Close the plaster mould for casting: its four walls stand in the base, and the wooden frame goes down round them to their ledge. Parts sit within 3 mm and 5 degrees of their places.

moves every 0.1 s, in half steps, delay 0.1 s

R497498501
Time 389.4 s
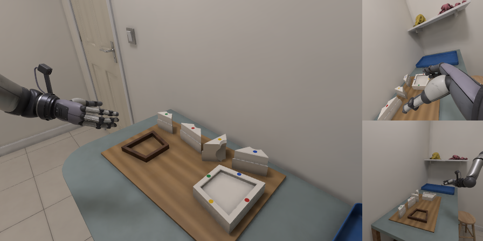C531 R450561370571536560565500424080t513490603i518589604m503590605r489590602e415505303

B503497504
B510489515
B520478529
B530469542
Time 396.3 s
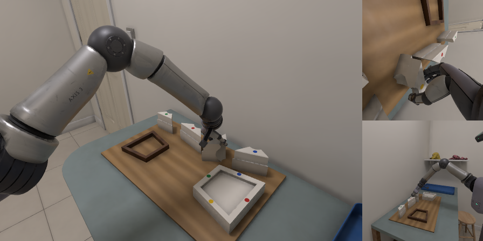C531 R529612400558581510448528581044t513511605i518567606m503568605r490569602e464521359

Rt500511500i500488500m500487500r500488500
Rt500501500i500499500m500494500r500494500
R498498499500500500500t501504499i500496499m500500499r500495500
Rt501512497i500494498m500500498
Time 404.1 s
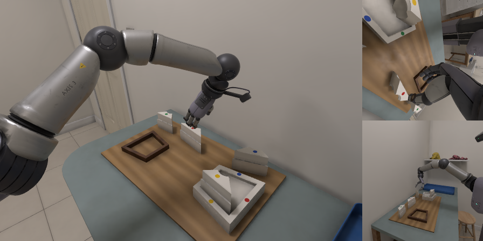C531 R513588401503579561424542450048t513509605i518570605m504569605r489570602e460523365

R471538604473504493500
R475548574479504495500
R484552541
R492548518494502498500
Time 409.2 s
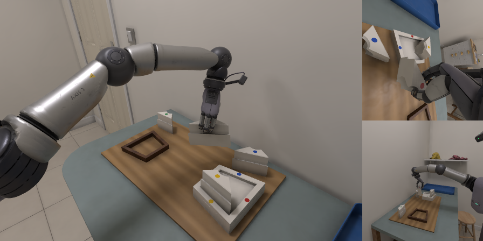C531 R520588390487595528481525405027t513520604i517560605m504559604r490556602e460533371

R538446401494432504500e488490504
R538452401496432507500e494494500
R538462399499430510500e501498496
R539474397501430511500e508502494
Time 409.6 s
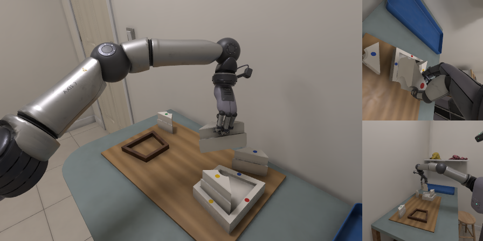C531 R526580374476595518517522404027t513520604i517560605m504559604r490556602e458531371

R538492399502430511500e514500490
R538510401504432514500e521498482
R533538408506438515500
R529564419506446513500
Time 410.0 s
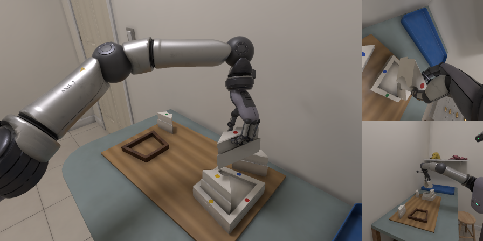C531 R533578357465593507551526418027t513520604i517560605m504559604r490556602e460531370

R520584439505460510500
R512590460504472508500
R502578482
R493562496
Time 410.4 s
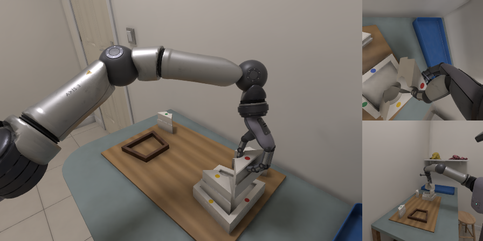C531 R537590346457590500568532434027t513520604i517560605m504559604r490556602e465533367

R491538503
R492516504500498500500
hold
hold
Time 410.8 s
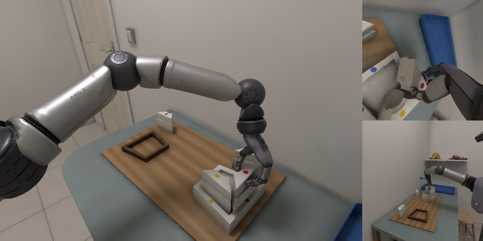C531 R537599346456590499570533436027t513520604i517560605m504559604r490556602e465536368

hold
hold
R495498503
R492500506499502497500
R489502507
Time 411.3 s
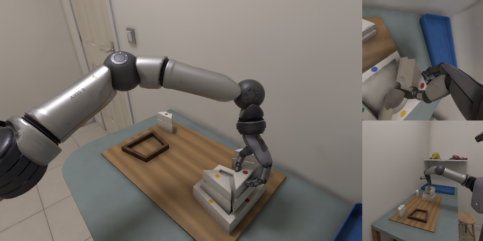C531 R537599346456590499570533437027t513520604i517560605m504559604r490556602e465536368

R489502509
R489502509501500498500t499514497m500495499
R489504509501500498500
R492506506
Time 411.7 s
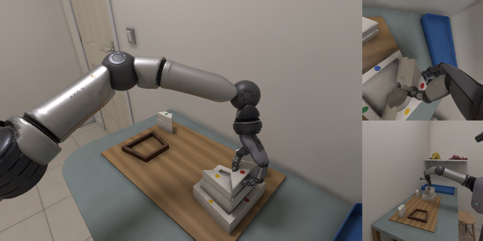C531 R535600347457590499570532436027t513519604i517560605m503558605r490556602e464536369

R495508503
R497510501
R498512499
R498512499
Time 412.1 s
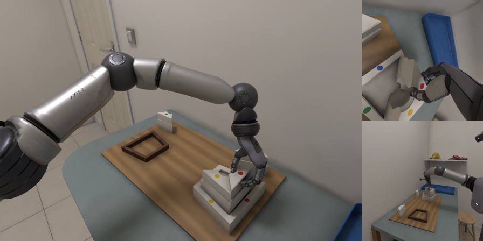C531 R535602348458591499570532436027t512519604i517559605m503558605r490556602e463537370

R496512499
R496510499
R496510499
R498506499
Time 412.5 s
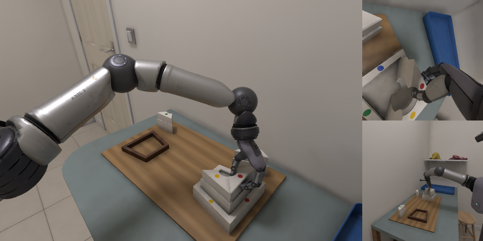C531 R535604348458591499570532436027t512519604i517559605m503558605r490556602e463538370

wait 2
Rt500512497i500493498m500497499r500499500
Rt500504500i500498500m500499500
Rt500499500i500501500m500501500r500501500
Rt500498500i500502500m500502500r500502500
Rt500497500i500503500m500504500r500504500
R498494499t500496500i500505500m500505500r500505500
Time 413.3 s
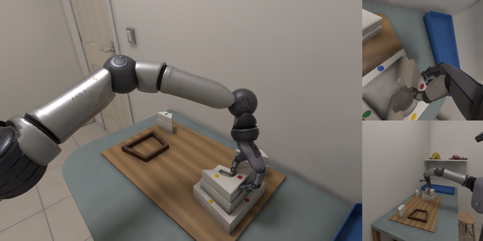C531 R535605348458591499570532436030t512517605i517561605m503559605r490556602e464538370

R498472499t500492500i500508500m500509500r500512500
R497444501501502498500
R501416509497508491500t500496500m500506500r500508500
R506404519492516478500
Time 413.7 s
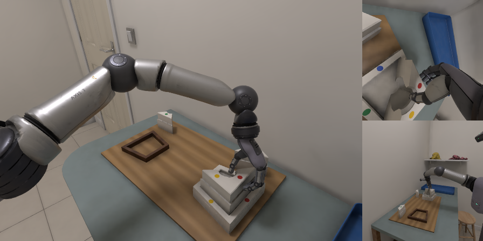C531 R535602348458591499570532436044t512510605i517568605m503567605r490566602e463537370

R515418537489530463500
R521442551486544449500
R528468562486554441500
R530486567490560435500
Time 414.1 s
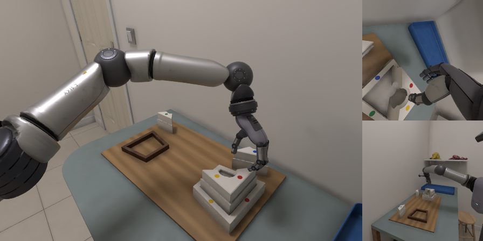C531 R538589352474596499564517425048t512509605i517569605m503570605r490570602e458535373

R532498568496562431500
R532508568500562430500
R532516568507560429500
R532524568513560430500
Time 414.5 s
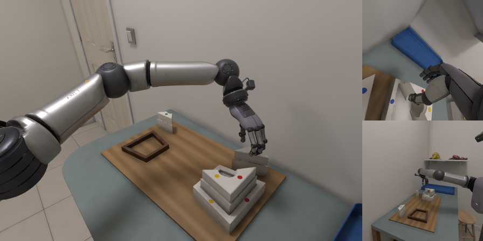C531 R544588363510599498537495407048t512509605i517569605m503570605r490570602e454546379

R532530568519556430500
R530534563523554432500
R527536558525548439500
R524536548524540447500
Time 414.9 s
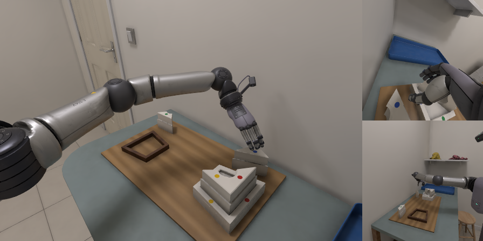C531 R551592375546589498503495400048t512509605i517569605m503570605r490570602e456557379

R516536535517528461500
R508536520512516477500
R503526509506508487500
hold
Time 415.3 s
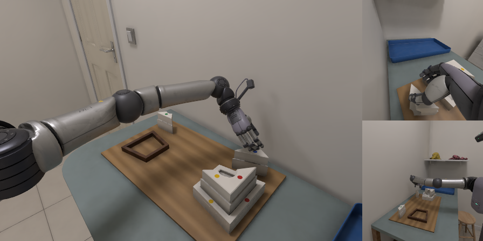C531 R555598381565576496485508401048t512509605i517569605m503570605r490570602e460563376

R497504501
hold
hold
hold
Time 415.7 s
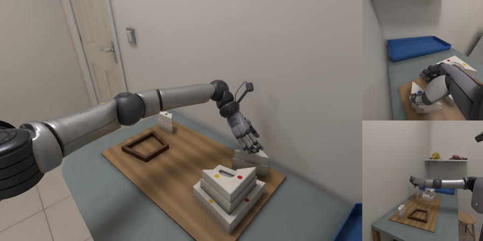C531 R555600382567574496484509402048t512509605i517569605m503570605r490570602e461564376

R498524499
R498550499500498500500
R498564499
R498560499
R496540499
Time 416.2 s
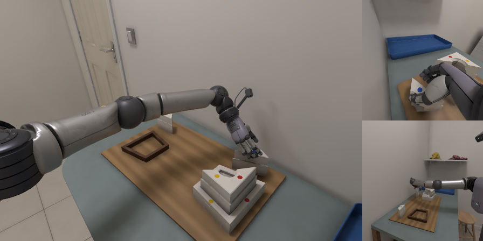C531 R555606382567574497485509402048t512509605i517569605m503570605r490570602e461567375

hold
hold
hold
hold
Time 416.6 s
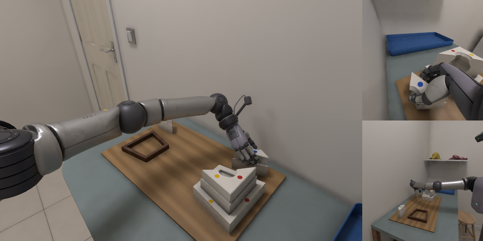C531 R555612382567574497485509402048t512509605i517569605m503570605r490570602e461570375

R497498501t501506500i500496500m500496500r500496500
Rt501513500i500488500m500488500r500488500
Rt500513500r500488500
R498498499t500512500i500488500m500488500r500488500
Rt500502499i500498499m500502500r500497500
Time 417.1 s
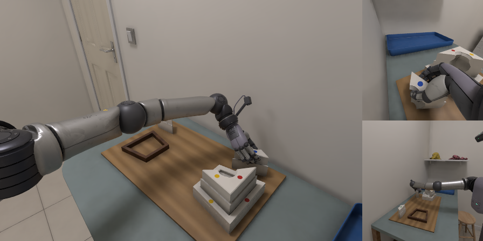C531 R555612382567574497485509402031t513518605i517561606m503561605r490560602e462570375

Rt501508497i500496498m500502499
Rt501516495i500493497m500501498
R498496499t501516496i500492498m500498499r500499499
R498488499t501516496i500489498m500496499r500497499
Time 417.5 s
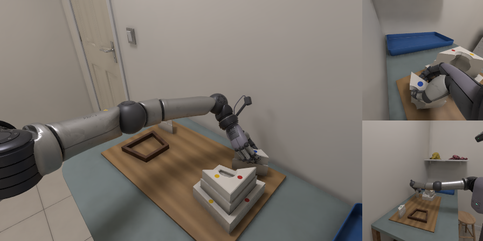C531 R555612382567574497485509402029t513519604i517561605m503561604r489558602e462570374

R498478499
R498464499i500488498
R496456499m500496500
R496462499
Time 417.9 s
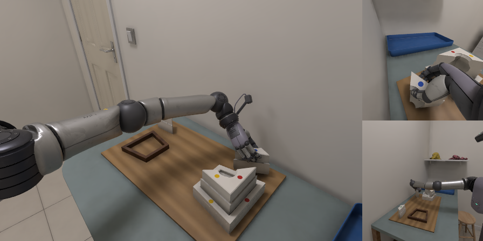C531 R556610382567574497485509402027t513520604i518560605m503560604r489558602e462569375

hold
hold
hold
hold
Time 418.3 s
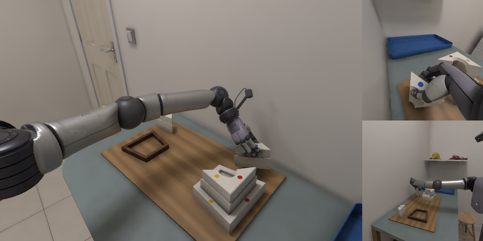C531 R555606382567574497485509402027t513520604i518560605m503559605r489558602e461567376

R492492497515512501500
R489490494529524501500
R485486489547540503500
R482484485561550506500t501517496i499488497m501495498
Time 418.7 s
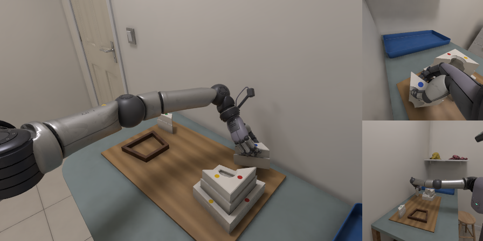C531 R555605381567575499478518404027t513520604i518560605m503559605r489558602e461566375

R479484482571560509500
R476484483575566515500
R476484483576570519500
R478484484576572524500
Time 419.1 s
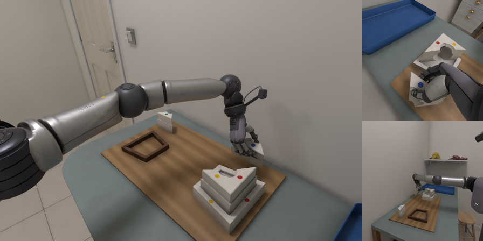C531 R552603379563578507447549430027t512520604i517559605m504559605r489558602e464557374

R478484484573572527500
R478484484569574532500
R478484484564574536500
R480484485561576539500
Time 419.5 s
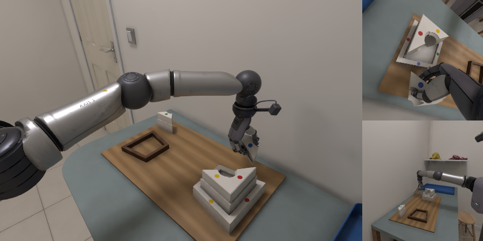C531 R548601377555583515420556481027t512520604i517559605m504559605r489558602e469548368

R480484485555576544500
R480484483551578549500
R482484485543578553500
R482484484538580557500
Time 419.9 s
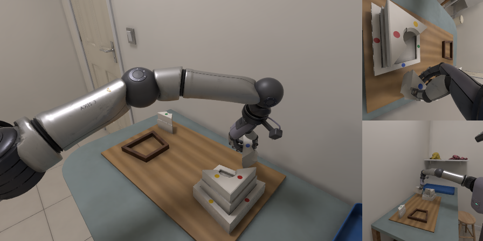C531 R545600374540589520411533533024t512522604i517559605m504558604r489556602e475543360

R482486485530580561500t502513496i500491498m500497500r500499500
R484488486525580563500i500496499m500497500r500499500
R485490487517578563500t499490504i501505503m499501502r500499501
R489492490509556547500t499490504i500505502
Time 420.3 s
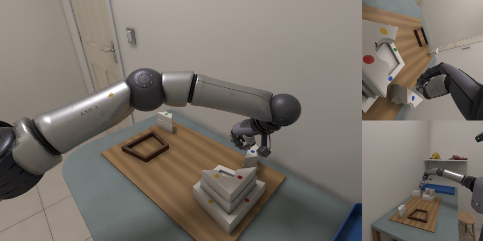C531 R542598372518596522431496572001t514537600i517548603m504553604r489555602e480541352

Rt499490504i500505502
R494496498501512511500m500499500r500499500
Rm500498500
hold
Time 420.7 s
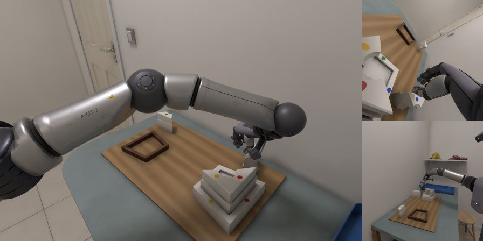C531 R541598371507597523447484583015t513526604i517553605m503555605r489554602e482541349

hold
R504496506501490490500t500494500i500506500m500505500r500506500
R511494512503480478500t500485500i500514500m500513500r500512500
R520494522505466461500t500484500i500516500m500516500
R528498529504456451500r500510500
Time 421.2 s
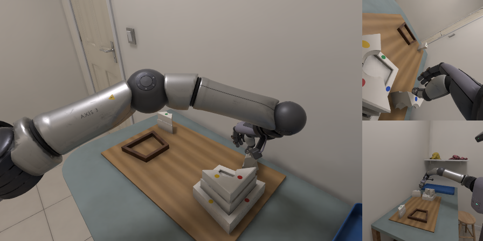C531 R542597372510597523443486581024t513521605i517558605m503558605r489559602e482541349

R533502534503448442500r500507500
R535506535500448439500
R532508532498452442500
R526512528496460448500
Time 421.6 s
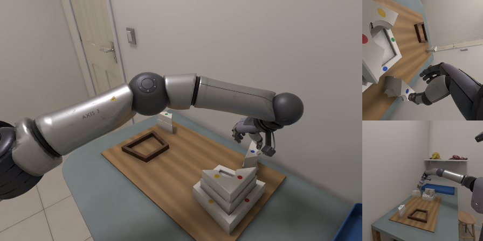C531 R548597377530590531423505563047t513510605i517570605m503570605r489569602e482543350

R518516521496470461500
R512522515496482473500
R504518506
hold
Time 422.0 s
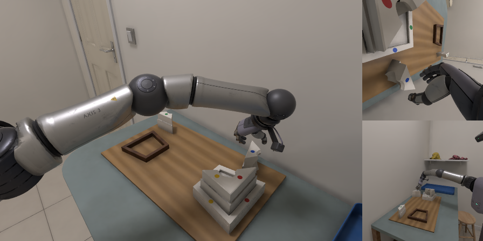C531 R552600381545582536416525548048t513509605i517570605m503570605r489570602e481545353

hold
hold
hold
R498524499
R500548500500498500500
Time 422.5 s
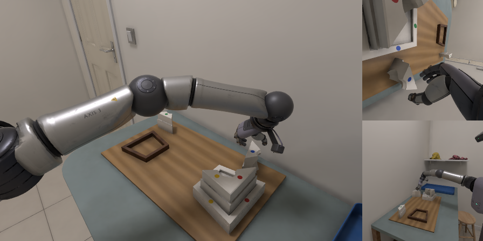C531 R553601382547581537416528546048t513509605i517570605m503570605r489570602e480546354

R500562500
R498558499
R496538499
R496520499
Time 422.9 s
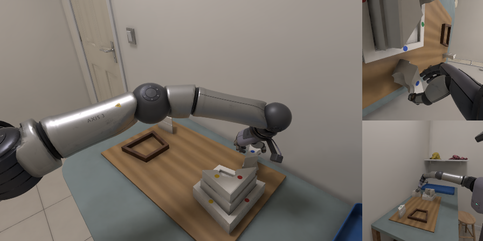C531 R553610382546581537415527546048t513509605i517570605m503570605r489570602e482551353

hold
hold
hold
hold
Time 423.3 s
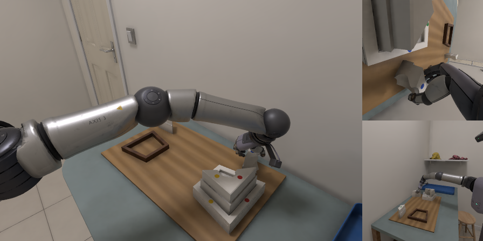C531 R553613382546581537415528546048t513509605i517570605m503570605r489570602e482552353

Rt500510500i500491500m500492500r500492500
R497498501t500513500i500488500m500488500r500488500
Rt500513500i500488500m500488500r500488500
Rt500505500i500494500m500494500r500494500
Rt500505498i500498499m500502499
